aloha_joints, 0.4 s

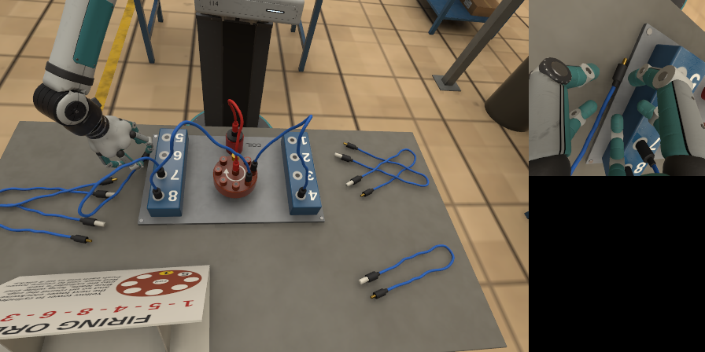R joints 26 62 72 6 66 -95, 580 -226 865, -26 23 -94, 42 90 11, 63, tips 0 -46 147, 34 -11 147, 21 30 147, -21 29 147, -34 -11 147. Torso joints 755. Base. Camera 1055 63 1537, -54 9 -84, -2 99 12
[0.452, 1.082, 1.252, 0.103, 1.155, -1.664, 0.40, 0.000, -0.046, 0.147, 0.034, -0.011, 0.147, 0.021, 0.030, 0.147, -0.021, 0.029, 0.147, -0.034, -0.011, 0.147, 0.755, 0.000, 0.000, 0.000]

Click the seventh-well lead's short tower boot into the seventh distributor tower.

[0.453, 1.131, 1.190, 0.114, 1.197, -1.758, 0.23, 0.000, -0.028, 0.146, 0.023, -0.007, 0.146, 0.013, 0.019, 0.146, -0.014, 0.019, 0.146, -0.023, -0.008, 0.146, 0.755, 0.000, 0.000, 0.000]
